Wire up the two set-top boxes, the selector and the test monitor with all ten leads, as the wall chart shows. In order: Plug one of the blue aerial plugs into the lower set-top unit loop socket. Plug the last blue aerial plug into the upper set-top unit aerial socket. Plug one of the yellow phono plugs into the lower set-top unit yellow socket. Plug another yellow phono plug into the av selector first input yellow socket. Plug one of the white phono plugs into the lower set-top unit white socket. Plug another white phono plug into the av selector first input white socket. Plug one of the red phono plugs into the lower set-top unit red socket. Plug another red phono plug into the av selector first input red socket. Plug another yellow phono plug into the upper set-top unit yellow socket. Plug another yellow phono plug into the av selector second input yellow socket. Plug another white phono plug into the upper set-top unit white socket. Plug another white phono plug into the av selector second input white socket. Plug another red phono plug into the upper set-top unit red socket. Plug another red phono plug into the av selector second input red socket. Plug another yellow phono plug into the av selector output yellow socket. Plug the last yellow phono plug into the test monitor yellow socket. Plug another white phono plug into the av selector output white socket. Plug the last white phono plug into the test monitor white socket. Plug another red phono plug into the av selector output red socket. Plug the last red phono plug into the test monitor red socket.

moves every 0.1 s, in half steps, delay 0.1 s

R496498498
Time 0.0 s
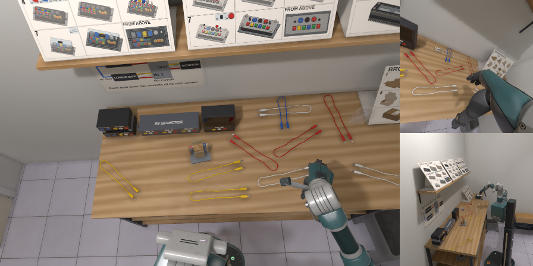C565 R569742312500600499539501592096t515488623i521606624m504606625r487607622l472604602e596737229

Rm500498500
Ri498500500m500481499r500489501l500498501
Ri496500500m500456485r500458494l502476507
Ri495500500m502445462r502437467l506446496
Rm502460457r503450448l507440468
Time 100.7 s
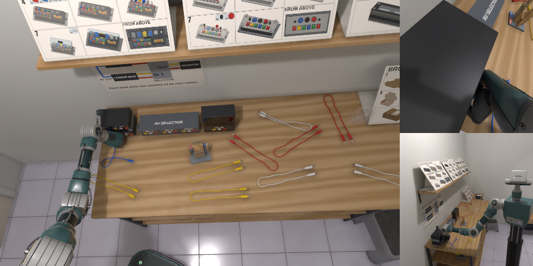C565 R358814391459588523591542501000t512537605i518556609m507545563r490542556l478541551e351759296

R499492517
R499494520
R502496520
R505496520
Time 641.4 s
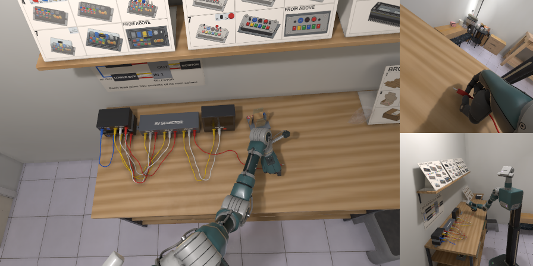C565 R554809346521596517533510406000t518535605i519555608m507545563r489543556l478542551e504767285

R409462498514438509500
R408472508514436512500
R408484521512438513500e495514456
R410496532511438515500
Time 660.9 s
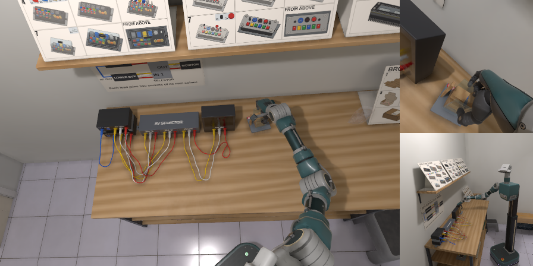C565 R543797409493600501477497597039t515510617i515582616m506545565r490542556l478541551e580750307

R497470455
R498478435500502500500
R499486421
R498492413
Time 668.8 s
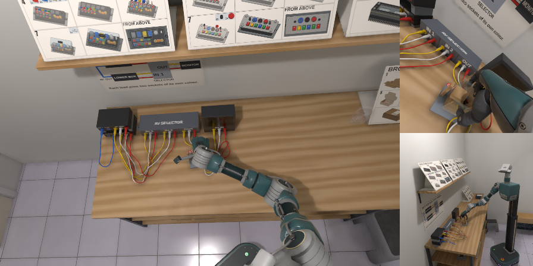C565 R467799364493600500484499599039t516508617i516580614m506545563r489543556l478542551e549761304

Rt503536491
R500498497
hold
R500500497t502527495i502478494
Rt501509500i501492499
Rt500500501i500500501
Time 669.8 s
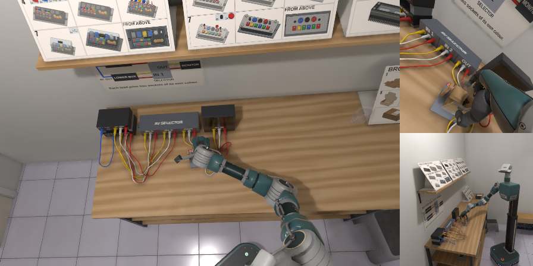C565 R467799364493600499484500599045t516504621i516583619m506545563r489543556l478542551e549761304

Rt499492504i500512506m500500503r500500503l501497503
Ri500510503m500499509r500499504l500499504
Rt500496500i499506501m500497509r501497505l501498504
R500496497m500500510r500498506l501499505
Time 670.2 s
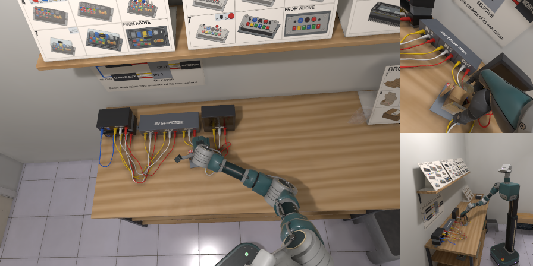C565 R467799365493600499484500599058t515497625i516595625m506543571r490541560l478540555e549761304

R500484497m500501507l501499504
R500468497m500501505r500501503
R499448496m500500499r500500502l500500502
R499434496
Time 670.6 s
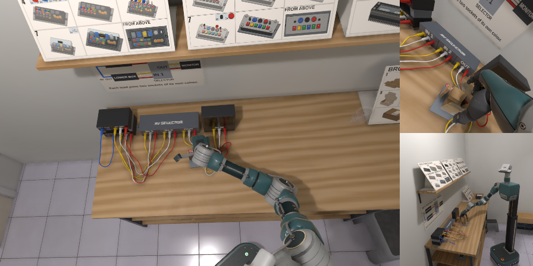C565 R467793364493600499484500599058t515497625i515596626m506544577r490541565l479539559e549760305

R502424487m500500497
R507424475498500504500e509486516
R515430454498500507500
R522438435497500511500
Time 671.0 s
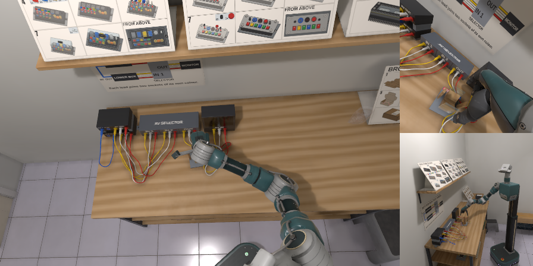C565 R469778360490600499484500599058t515497624i515596626m506544574r490540566l478539560e551758308

R526444418496500514500
R528448411498500515500
R527456416496502514500
R522464429495502512500
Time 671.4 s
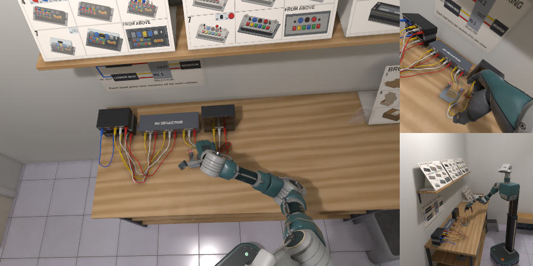C565 R474767342479598497484499599058t515497624i515596626m506544574r490540566l478539560e558761303

R514474447497500508500
R510482464498500504500
R504490480
R500496492499500501500
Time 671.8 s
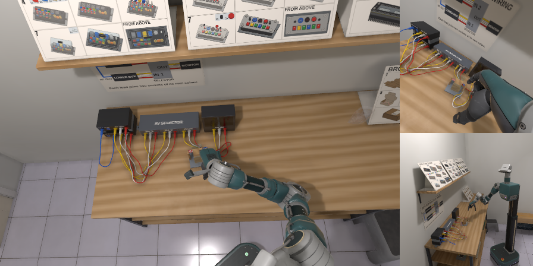C565 R477763335475597496485500599058t515497624i515596626m506544574r490540566l478539560e560763301

hold
R500500497
hold
hold
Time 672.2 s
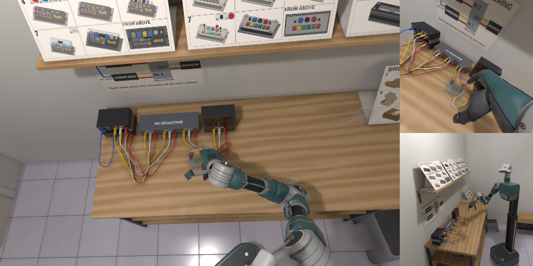C565 R477763335475597495485501599058t515497624i515596626m506544574r490540566l478539560e560763300

hold
hold
hold
hold
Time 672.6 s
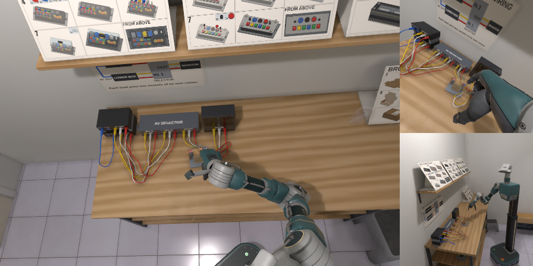C565 R477763335475597495485501599058t515497624i515596626m506544574r490540566l478539560e560763300

hold
hold
hold
hold
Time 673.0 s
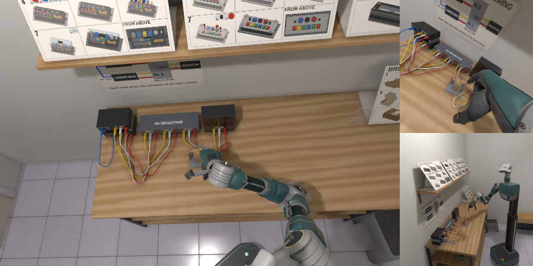C565 R477763335475597495485501599058t515497624i515596626m506544574r490540566l478539560e560763300

done
